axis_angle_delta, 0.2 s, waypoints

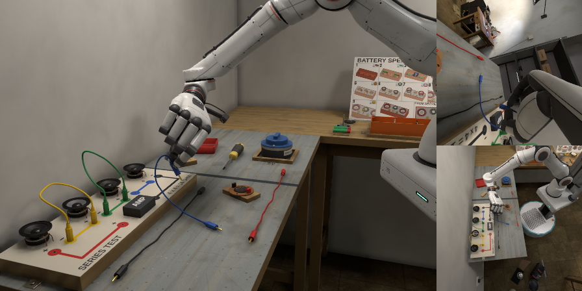R 717 -22 913, 51 42 -75, -34 90 27, 0, tips 24 51 155, 26 78 157, 9 64 89, -15 61 79, -32 59 72. Base. Camera 641 865 1232, -4 -96 -29, -100 4 -2

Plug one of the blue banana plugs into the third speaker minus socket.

position: 4.8 -2.1 -0.6; rotation: -0.51 -0.85 -0.14 7.4; thumb: 0.1 0.9 -0.4; index: 0.2 -0.9 -0.5; middle: 0.0 0.0 0.0; ring: -0.1 0.0 0.0; little: 0.1 0.0 0.0
